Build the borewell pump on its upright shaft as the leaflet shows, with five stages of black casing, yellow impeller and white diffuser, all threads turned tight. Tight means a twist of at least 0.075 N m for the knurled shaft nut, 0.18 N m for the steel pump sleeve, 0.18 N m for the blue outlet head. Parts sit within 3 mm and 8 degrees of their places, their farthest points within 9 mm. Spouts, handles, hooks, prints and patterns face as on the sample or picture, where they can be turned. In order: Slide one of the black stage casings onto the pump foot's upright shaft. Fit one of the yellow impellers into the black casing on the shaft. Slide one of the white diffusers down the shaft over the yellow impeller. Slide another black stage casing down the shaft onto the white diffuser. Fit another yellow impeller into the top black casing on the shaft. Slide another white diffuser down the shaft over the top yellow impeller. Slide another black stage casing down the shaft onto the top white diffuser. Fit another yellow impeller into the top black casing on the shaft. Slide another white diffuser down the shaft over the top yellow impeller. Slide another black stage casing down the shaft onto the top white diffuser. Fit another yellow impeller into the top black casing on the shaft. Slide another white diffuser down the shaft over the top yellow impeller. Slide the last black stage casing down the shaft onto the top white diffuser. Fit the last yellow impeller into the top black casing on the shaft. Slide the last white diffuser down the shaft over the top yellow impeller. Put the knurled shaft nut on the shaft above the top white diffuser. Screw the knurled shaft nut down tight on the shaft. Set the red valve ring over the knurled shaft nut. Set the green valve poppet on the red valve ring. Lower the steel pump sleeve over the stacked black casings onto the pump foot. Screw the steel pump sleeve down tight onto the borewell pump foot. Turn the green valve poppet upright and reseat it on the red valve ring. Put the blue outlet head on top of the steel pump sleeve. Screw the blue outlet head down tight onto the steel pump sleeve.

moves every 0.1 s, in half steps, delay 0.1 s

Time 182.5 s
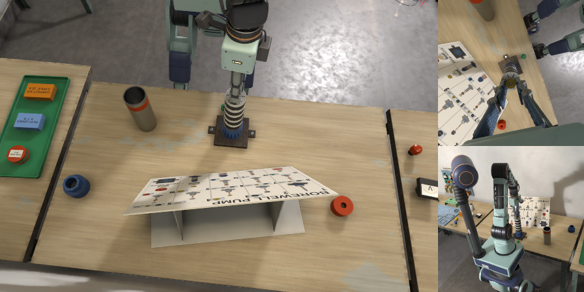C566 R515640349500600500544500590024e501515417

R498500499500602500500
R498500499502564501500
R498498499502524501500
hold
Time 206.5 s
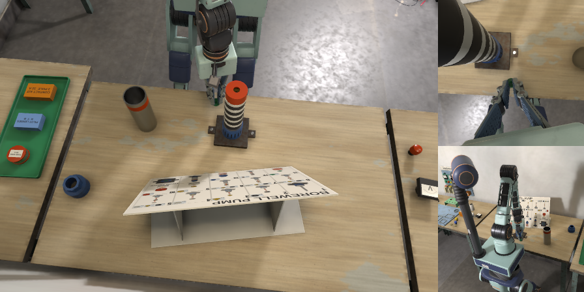C566 R499680371501600493402500479011e492524397

R470456499e457474555
R486424499e467458587
R507404498e492452607
R524398496501500498500e522458609
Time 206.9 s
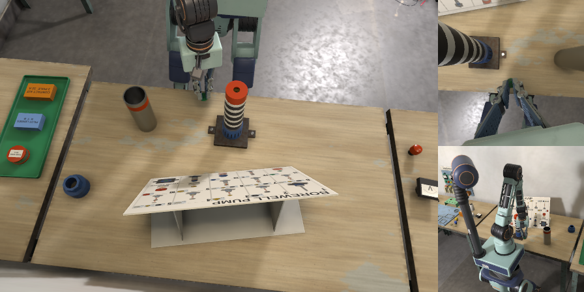C566 R494667370501600493402499479011e486516415

R535396495e547464604
R542394496
R545396496
R546396491
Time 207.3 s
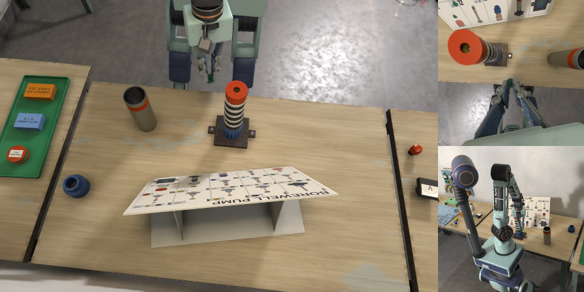C566 R501645370501600493402499479011e499510437

R546404479
R545422462
R538460435
R532496420
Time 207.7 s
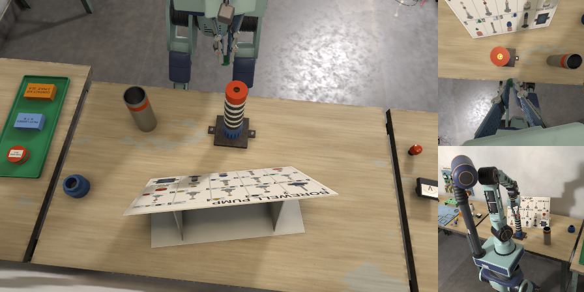C566 R510626364500600493402499479011e502510441

R523516423
R514520442
R507512470
R503504490
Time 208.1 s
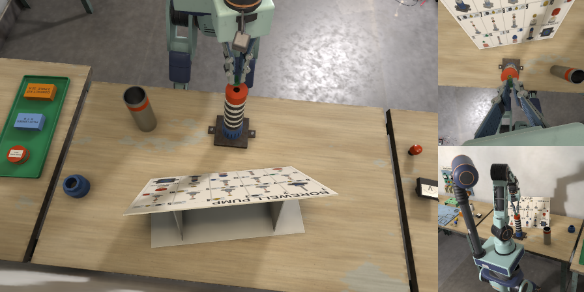C566 R514629350501600494402500479011e494512425

hold
hold
hold
hold
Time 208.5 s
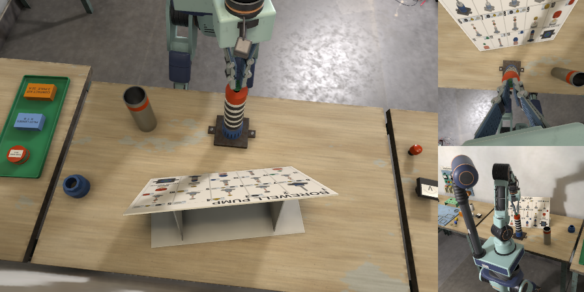C566 R515629349501600493402500479011e494512426

hold
R501502498
R501504498
R501508498
R500512500
R500514500
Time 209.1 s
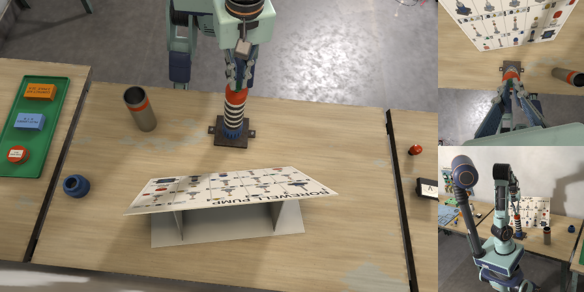C566 R515630349501600493402500479011e493513424

R500512500
hold
R500502500
hold
